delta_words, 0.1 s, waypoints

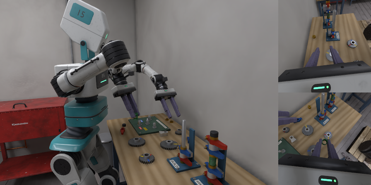R -29 286 855, 39 87 -31, -63 1 -78, 24. L 187 323 935, 27 71 -65, -92 0 -39, 46. Base. Camera 491, -1 20 98, 100 3 0

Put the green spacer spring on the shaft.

R right 11 up 32 near 12 ccw 2 close 24 L right 6 up 5 away 37 cw 1 B500500500
